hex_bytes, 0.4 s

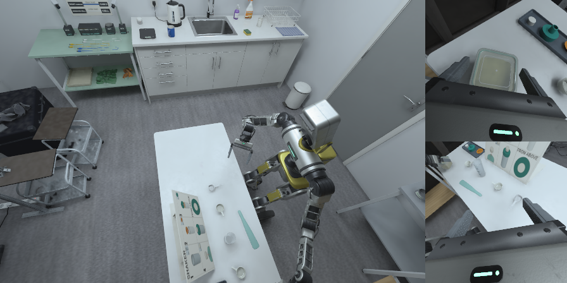R 248 971 516, -25 62 -75, -95 0 31, 110. L 438 1181 -209, -51 63 -59, -76 0 65, 110. Base. Camera 1231, 8 83 55, 100 -9 0

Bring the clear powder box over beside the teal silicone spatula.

8008008008008008000007EB7FD82F800800800000800800800
